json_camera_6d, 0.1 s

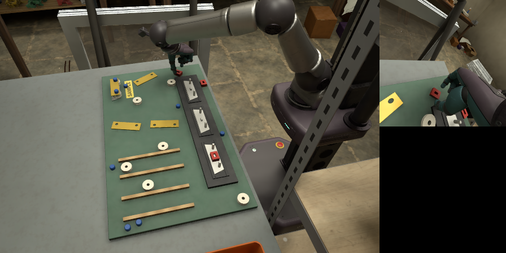R -45 -233 1121, -1 66 75, 52 -64 57, 20, tips 15 23 125, 15 71 126, 6 43 74, -10 40 66, -22 39 59. Base. Camera 737, 1 -66 -75
{"arm": {"position": [-0.045, -0.233, 1.121], "rotation": [-0.854, -0.396, 0.339, 0.521, -0.639, 0.565], "gripper": 0.020, "thumb": [0.015, 0.023, 0.125], "index": [0.015, 0.071, 0.126], "middle": [0.006, 0.043, 0.074], "ring": [-0.010, 0.040, 0.066], "little": [-0.022, 0.039, 0.059]}, "base": [0.000, 0.000, 0.000]}

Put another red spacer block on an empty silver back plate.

{"arm": {"position": [-0.045, -0.229, 1.126], "rotation": [-0.854, -0.396, 0.338, 0.521, -0.640, 0.565], "gripper": 0.020, "thumb": [0.015, 0.022, 0.125], "index": [0.015, 0.071, 0.126], "middle": [0.006, 0.043, 0.074], "ring": [-0.010, 0.040, 0.066], "little": [-0.021, 0.039, 0.058]}, "base": [0.000, 0.000, 0.000]}
